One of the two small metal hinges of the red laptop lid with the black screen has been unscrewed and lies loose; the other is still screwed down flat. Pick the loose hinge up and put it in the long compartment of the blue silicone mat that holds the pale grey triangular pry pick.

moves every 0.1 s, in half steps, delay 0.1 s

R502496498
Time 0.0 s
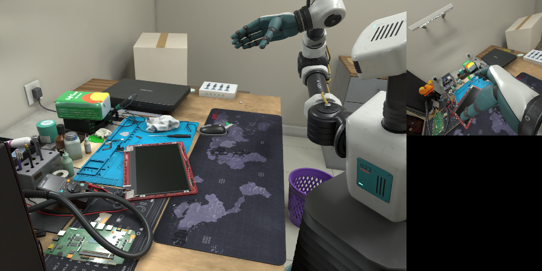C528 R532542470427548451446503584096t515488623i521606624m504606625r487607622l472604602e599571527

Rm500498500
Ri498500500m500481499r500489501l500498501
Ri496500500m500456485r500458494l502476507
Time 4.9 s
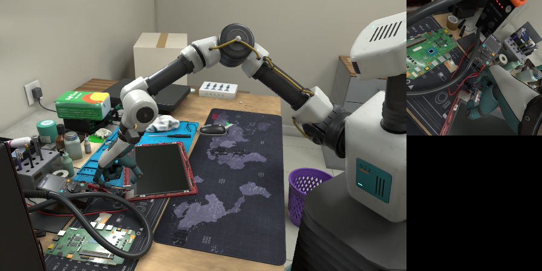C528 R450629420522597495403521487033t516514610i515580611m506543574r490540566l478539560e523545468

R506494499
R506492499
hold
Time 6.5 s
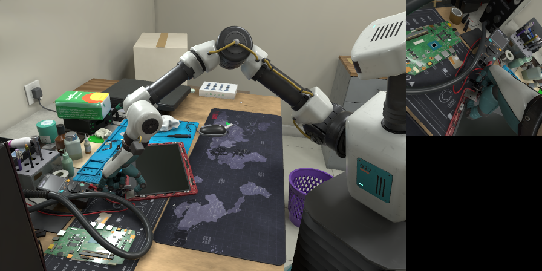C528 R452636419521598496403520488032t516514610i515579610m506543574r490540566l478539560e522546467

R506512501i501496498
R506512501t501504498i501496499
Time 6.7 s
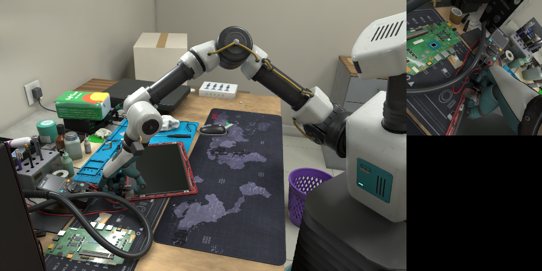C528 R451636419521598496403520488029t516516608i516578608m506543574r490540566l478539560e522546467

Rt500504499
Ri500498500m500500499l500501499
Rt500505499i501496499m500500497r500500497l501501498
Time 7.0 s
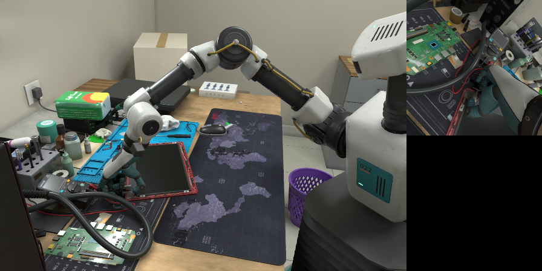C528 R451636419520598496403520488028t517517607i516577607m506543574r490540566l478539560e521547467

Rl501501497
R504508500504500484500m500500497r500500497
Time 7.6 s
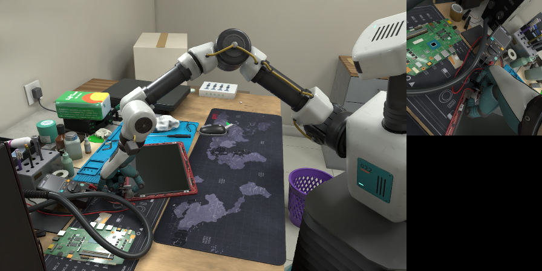C528 R451636419527596496404527488028t517517607i516577607m506543569r490540561l479540555e520548465

R506496501
R506488501
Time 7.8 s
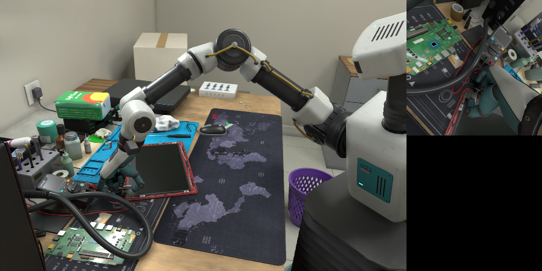C528 R452636419528596497405527487028t517517607i516577607m506543568r490540560l479540554e520548465

R504480500m500501498r500501498l500501498
R504474500
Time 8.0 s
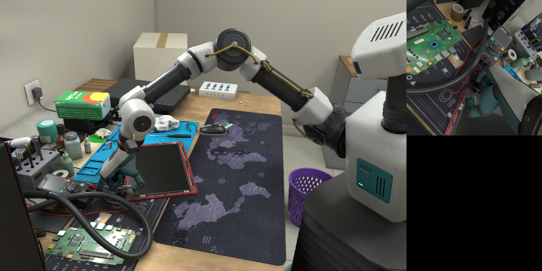C528 R452635419529596497405528487028t517517607i516577607m506543566r490541559l478541554e521547465

R504468500
R502464500
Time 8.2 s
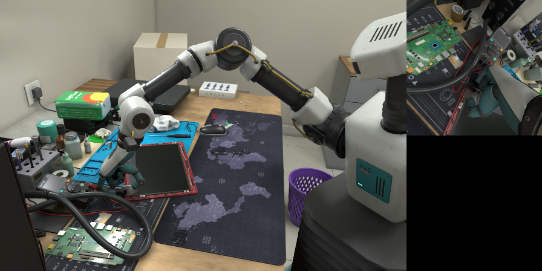C528 R452633419530595497405529487028t517517607i517577608m506544565r490541558l478542552e521546465

R502464500
R504474500500500498500
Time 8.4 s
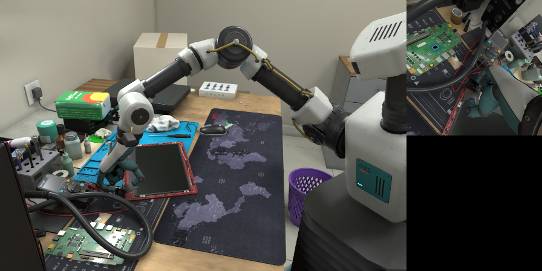C528 R452630419530595497405530487028t517517607i517577608m506544564r490541557l478542552e522545466

hold
hold
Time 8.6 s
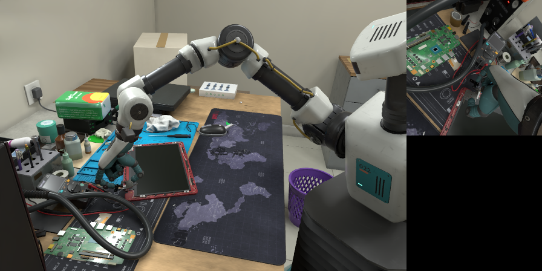C528 R452627419531595497405530487028t517517607i517577608m506544564r490541557l478542552e522544466

hold
R501492506498504502500
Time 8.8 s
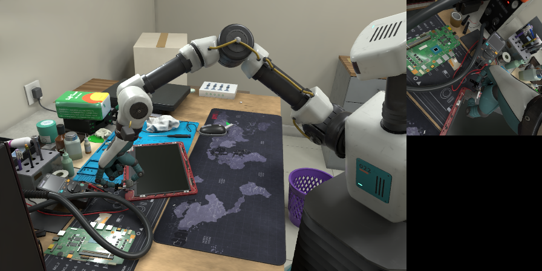C528 R452627419531595497406531487028t517517607i517577608m506544564r490541557l478542552e522544466

R500484516496508502500
R496470532491516505500
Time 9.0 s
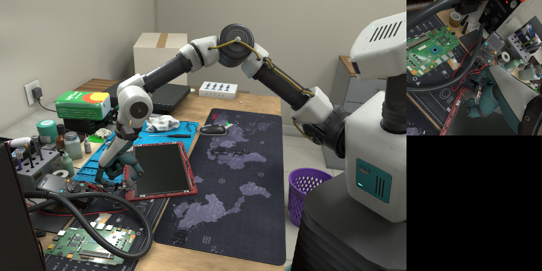C528 R452627420531595496405530489028t517517607i517577608m506544564r490541557l478542552e523544466

R494460548487522507500
R493450560485526510500
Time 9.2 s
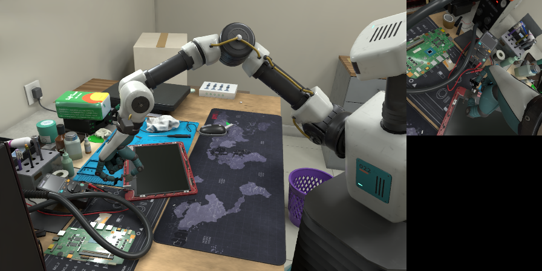C528 R451624423529595491404528494028t517517607i517577608m506544564r490541557l478542552e524544470

R492446568482528512500
R490442571482530514500
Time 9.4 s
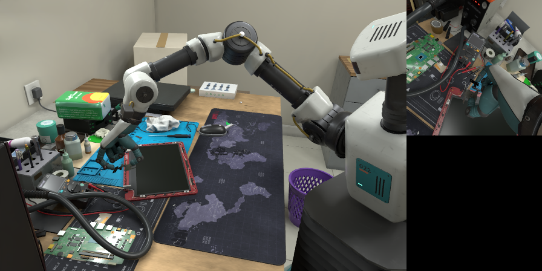C528 R449619429524596483403524501028t517517607i517577608m506544564r490541557l478542552e527545478

R492442572482532514500
R492444570484532514500
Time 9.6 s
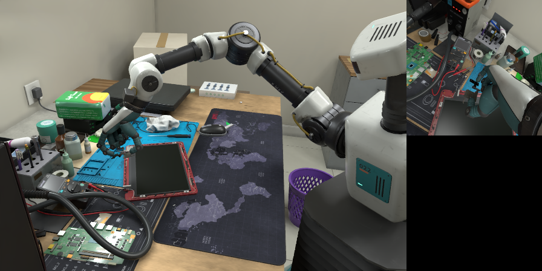C528 R448613436517595474403520510028t517517607i517577608m506544564r490541557l478542552e530547486

R492450566486532514500
R493462562488532513500
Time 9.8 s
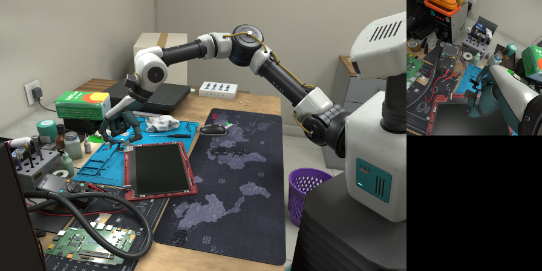C528 R446608443509594467403516520028t517517607i517577608m506544564r490541557l478542552e534550494

R493472558491534511500
R493484556495536509500
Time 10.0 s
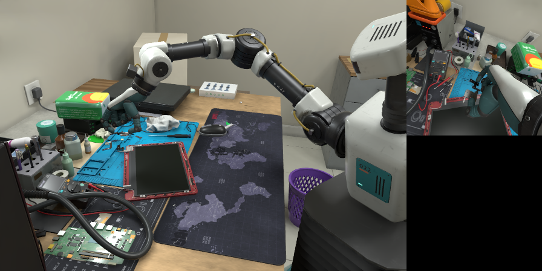C528 R445605449501592462406513530028t517517607i517577608m506544564r490541557l478542552e537553500

R494492552497538510500
R496496548497538510500
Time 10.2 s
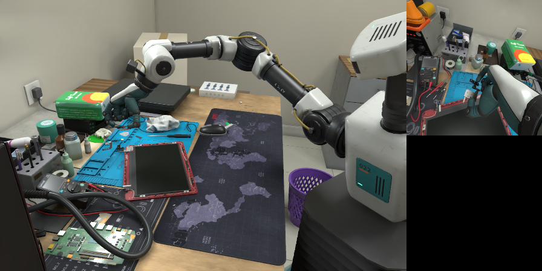C528 R443604454493592461410511542028t517517607i517577608m506544564r490541557l478542552e538556503

R496496550497538510500
R496496550499538510500
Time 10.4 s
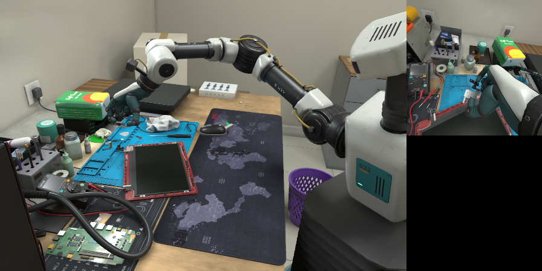C528 R442604459484591461416509553028t517517607i517577608m506544564r490541557l478542552e540559506

R496498548501538508500
R496502548501540506500
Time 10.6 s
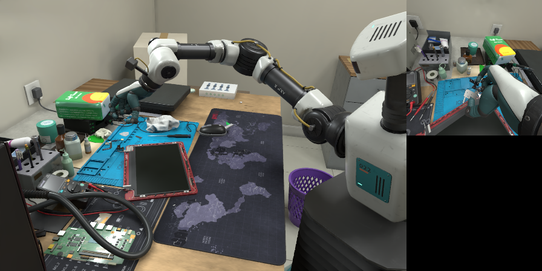C528 R441604464476590463423506564028t517517607i517577608m506544564r490541557l478542552e540562508

R494506548504538504500
R494514550506538499500
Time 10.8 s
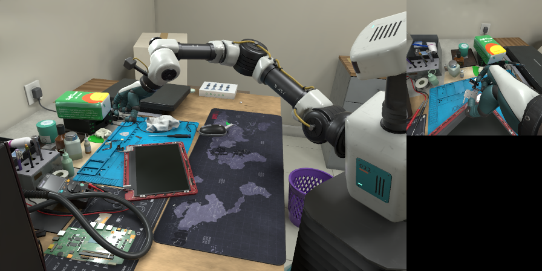C528 R440604469470589466433505574028t517517607i517577608m506544564r490541557l478542552e541562508

R492520549509536493500
R492524549509536489500
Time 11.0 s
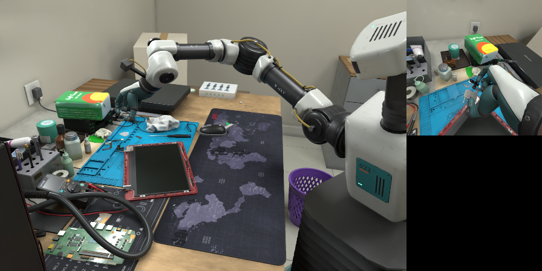C528 R439606475466590473443504582028t517517607i517577608m506544564r490541557l478542552e540561507

R490526549510536487500
R490528549510536487500
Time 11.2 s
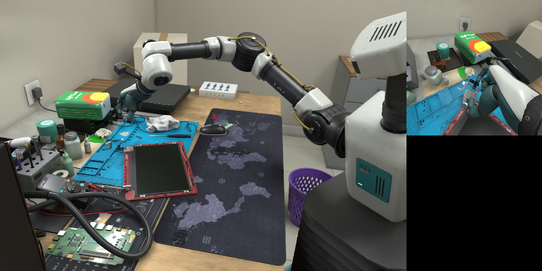C528 R437609480467592480454503589028t517517607i517577608m506544564r490541557l478542552e538557503

R490528551508536487500
R490528551506536485500
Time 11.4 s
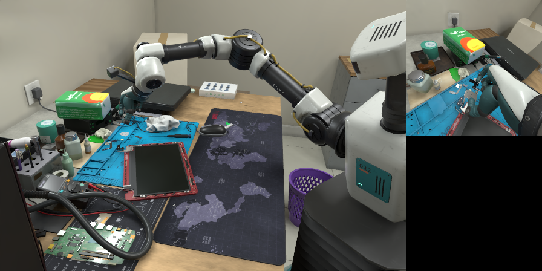C528 R436613485470594487465502594028t517517607i517577608m506544564r490541557l478542552e535554498

R488528553506536485500
R488528551506536485500
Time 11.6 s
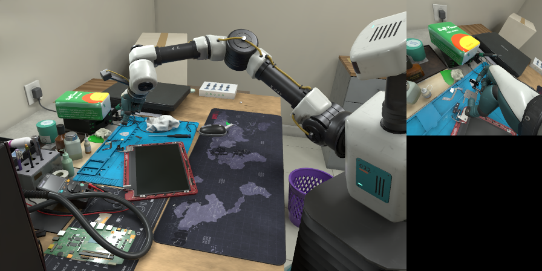C528 R435616491473596492478502597028t517517607i517577608m506544564r490541557l478542552e531553493

R490528551504536484500
R490530551502536484500
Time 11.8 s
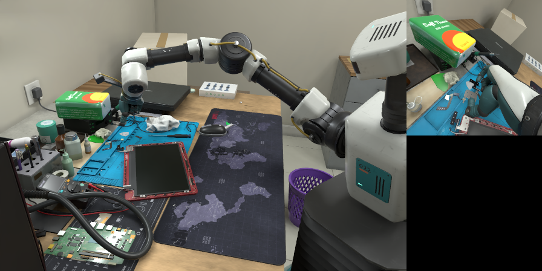C528 R433619496478597497490501599028t517517607i517577608m506544564r490541557l478542552e526554487

R490530549502534486500
R491528539501528488500
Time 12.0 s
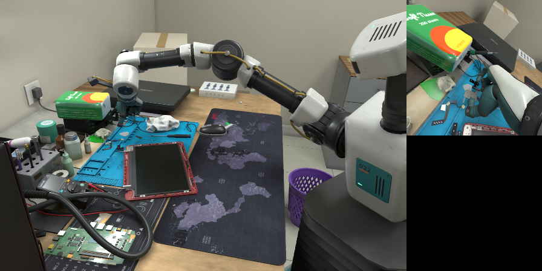C528 R432623502484599500503501600028t517517607i517577608m506544564r490541557l478542552e520558481

R495524530501520492500
R500518518500512496500
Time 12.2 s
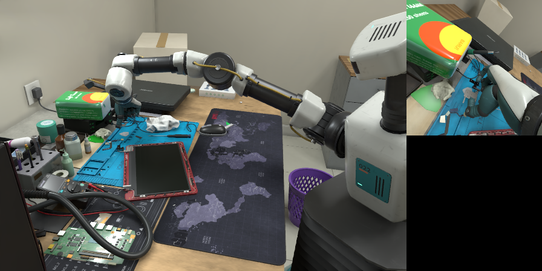C528 R431626505488599501512500599028t517517607i517577608m506544564r490541557l478542552e515565476

R503510508
R506504503
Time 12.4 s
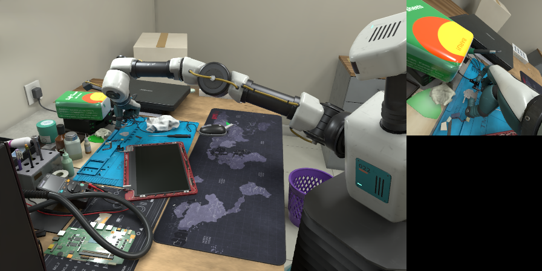C528 R430629507489599502515500599028t517517607i517577608m506544564r490541557l478542552e513571474

hold
hold
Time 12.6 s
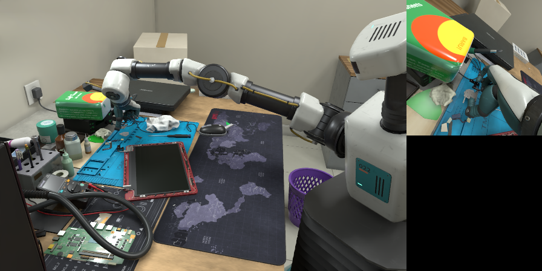C528 R430629507489599502516500599028t517517607i517577608m506544564r490541557l478542552e512572473

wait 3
R508494499
R510494497
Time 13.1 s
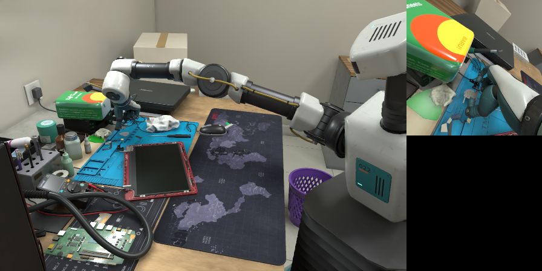C528 R430629507489599502515500599028t517517607i517577608m506544564r490541557l478542552e512572474

hold
hold
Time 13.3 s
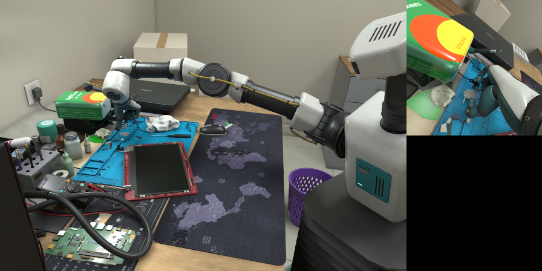C528 R430629507489599502515500599028t517517607i517577608m506544564r490541557l478542552e513571474

hold
R504502500
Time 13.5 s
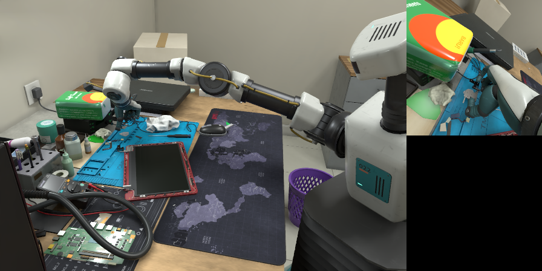C528 R431629507489599502515500599028t517517607i517577608m506544564r490541557l478542552e513571474

R504510500
R504520498
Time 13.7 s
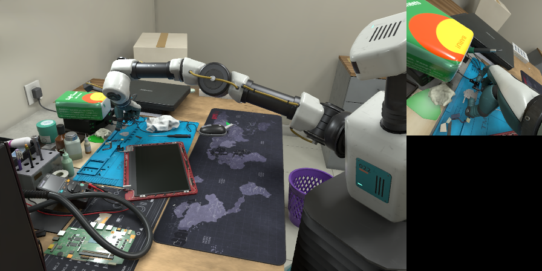C528 R430630507489599502515500599028t517517607i517577608m506544564r490541557l478542552e513571474

R506524499500502498500
R506522501
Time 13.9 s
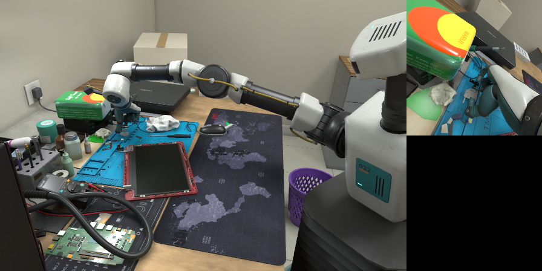C528 R430633507489599502516500599028t517517607i517577608m506544564r490541557l478542552e512572474

R504516498502500500500
R506510499
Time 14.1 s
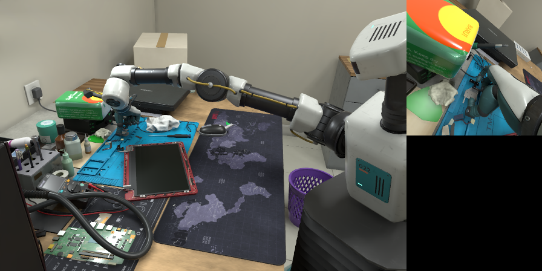C528 R430635508490599502516499599028t517517607i517577608m506544564r490541557l478542552e511575473

R506504499
hold
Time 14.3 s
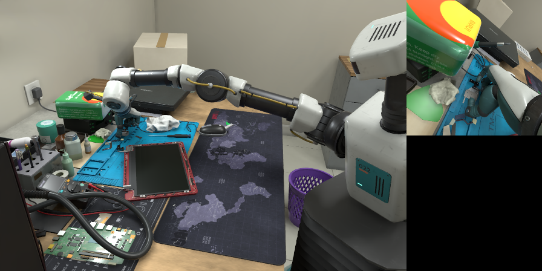C528 R430636507489599503516499599028t517517607i517577608m506544564r490541557l478542552e511575473

hold
hold
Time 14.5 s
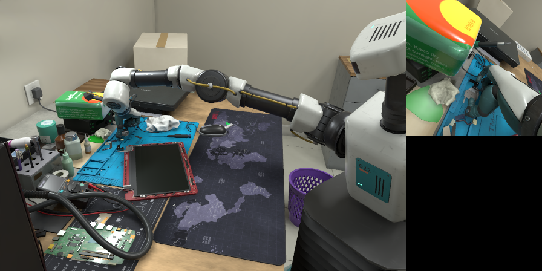C528 R430637508489599503516499599028t517517607i517577607m506544564r490541557l478542552e511575473

Rt500502499i500498499
Rt500499500i500499500
Rt500498501i500502502
Rt499495503i499504505
Rt499495504i499504504m500500502r500500502l500499501
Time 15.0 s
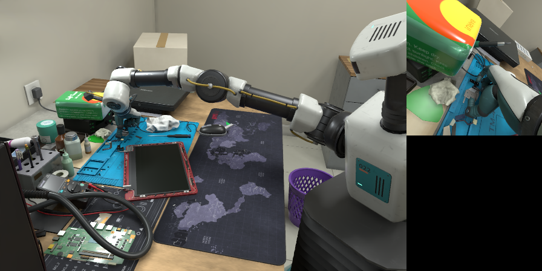C528 R430637508489599503516499599029t517516607i517577608m506544564r490541557l478542552e511575473

Rt499497503m500499505r500500503
Rm500500506r500499503l501498503
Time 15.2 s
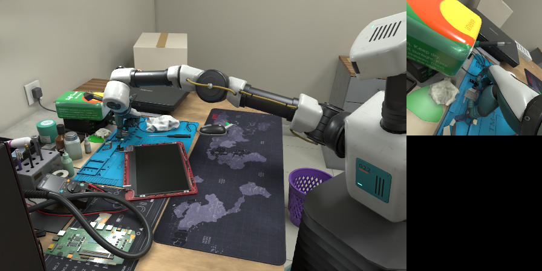C528 R430637508489599503516499599034t516513610i516581612m506544565r490541558l478541552e511575473

R506494499m500500505r500500502l501498503
R506490499r500500502
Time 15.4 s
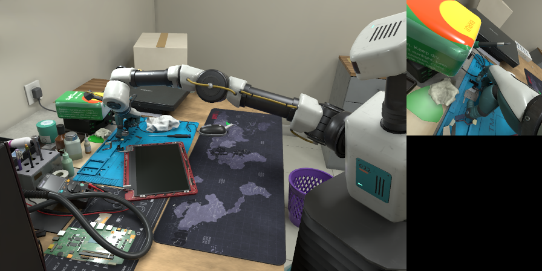C528 R430636508489599503516499599034t516513611i516581612m506544569r490541560l478540553e511575473

R506484499r500500502l500500502
R508474497502500502500r500500502
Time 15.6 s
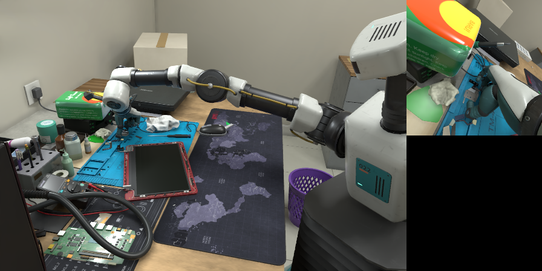C528 R430636508489599503516499599035t516513611i516581612m506544571r490541561l479539555e511575473

R513464495505500505500m500500501r500500502l500500502
R519460492511502509500m500500502r500500502
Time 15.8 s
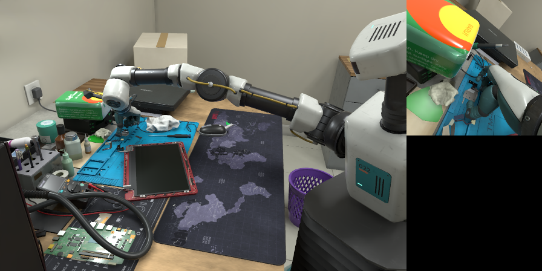C528 R430634508489599503516499599035t515512611i516581612m506544572r490541563l478539556e512574473

R525460489518502516500l500500502
R530464483526502521500r500500502
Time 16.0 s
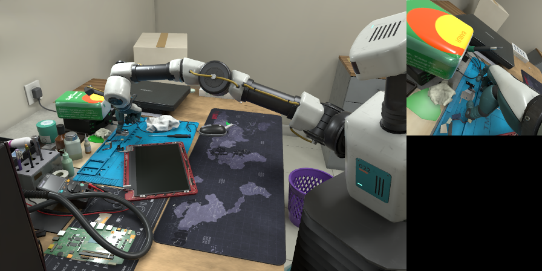C528 R431631507486599507516496599035t515512611i516581612m506544573r490541564l478539558e514568475

R532466482529500524500m500500501
R532466482531500524500r500499501l501500501
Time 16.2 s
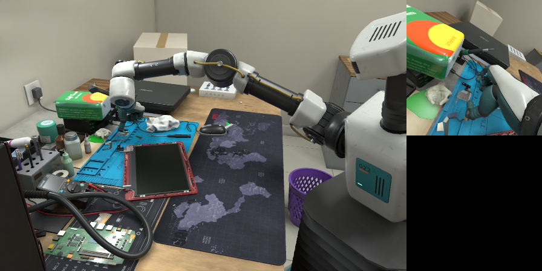C528 R433627506479597514518489598035t515512611i516581612m506544574r490541565l478539559e517562478

R532466484531498524500
R530468483531496524500
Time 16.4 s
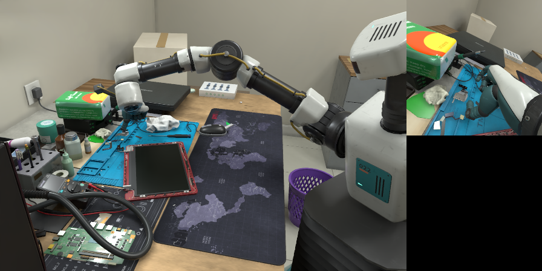C528 R436624505471593524519480596035t515512611i516581612m506544574r490541566l479539559e520557480

R530468483531496524500
R530468483530496522500
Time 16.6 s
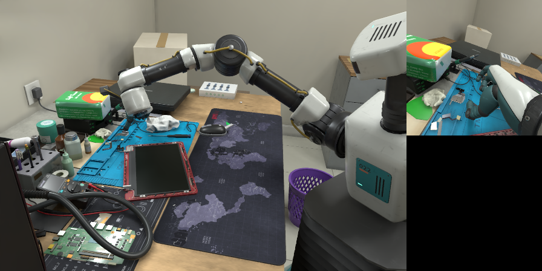C528 R439621503463586534519472594035t515512611i516581612m506544574r491540566l479539559e523554481

R530470485530494522500
R526474487524494517500
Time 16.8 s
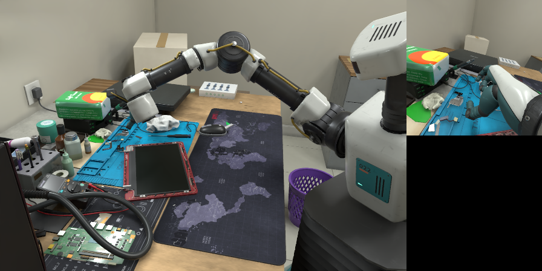C528 R441618502455579542520463591035t515512611i516581612m506544574r491540566l479539559e524552482

R519480490519494512500
R511486495511498507500
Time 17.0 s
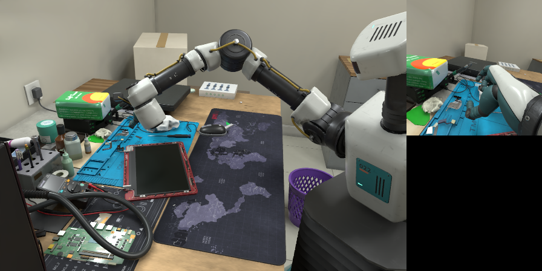C528 R443615501449572547521457588035t515512611i516581612m506544574r491540566l479539559e525551483

R506492499
hold
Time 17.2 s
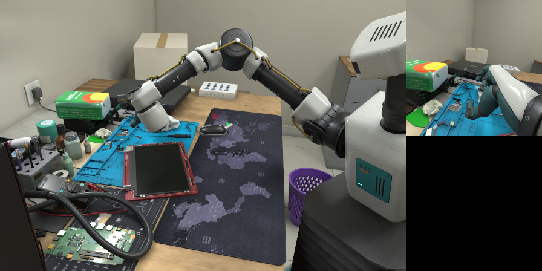C528 R444614500446568550521454586035t515512611i516581612m506544574r491540566l479539559e525551483

hold
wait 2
R500498500
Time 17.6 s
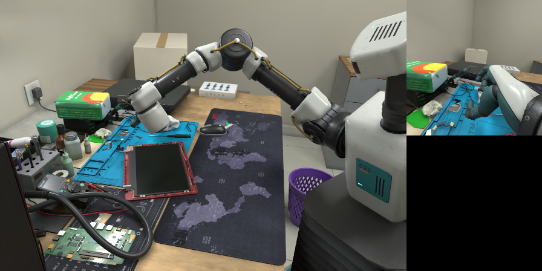C528 R444614500447568550522453586035t515512611i516581612m506544574r491540566l479539559e525551482

hold
hold
